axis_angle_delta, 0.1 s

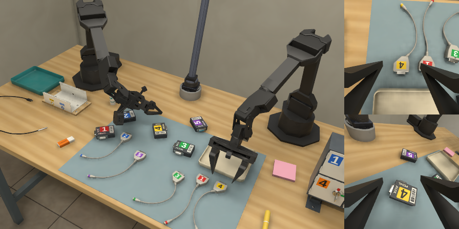R 284 -57 92, -43 66 -62, 61 72 33, 66. L 476 261 66, 42 -8 -91, -17 -99 1, 66. Camera 1156 304 828, -74 -25 -62, -35 94 4

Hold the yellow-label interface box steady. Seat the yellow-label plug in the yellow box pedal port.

right position: 0.5 0.4 -0.1; rotation: -0.31 -0.50 0.81 8.2
left position: 0.1 -0.2 -0.7; rotation: 0.30 0.93 0.23 0.7
